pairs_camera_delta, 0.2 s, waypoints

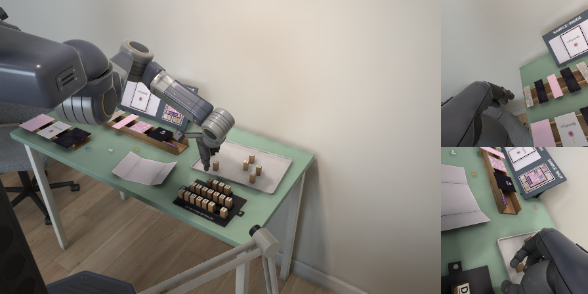R -49 52 1193, 0 82 57, -25 -55 80, 11, tips 15 28 124, 15 65 126, 6 43 74, -10 40 66, -22 39 59. L -680 -302 1274, 0 82 57, -30 54 -78, 96, tips 15 12 123, 21 -106 124, 4 -106 125, -13 -107 122, -28 -104 102. Base. Camera 801, 0 -82 -57

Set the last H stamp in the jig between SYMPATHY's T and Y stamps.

R: position x=+5 y=-24 z=+34 rotation rx=+0.0 ry=-14.4 rz=-10.0 grip=-1 thumb thumb_x=+0 thumb_y=+0 thumb_z=+0 index index_x=+0 index_y=+0 index_z=+0 middle middle_x=+0 middle_y=+0 middle_z=+0 ring ring_x=+0 ring_y=+0 ring_z=+1 little little_x=+0 little_y=+0 little_z=+0 | L: position x=+0 y=+0 z=+0 rotation rx=+0.1 ry=+0.0 rz=+0.0 | base forward=+0 left=+0 turn_left=+0.0
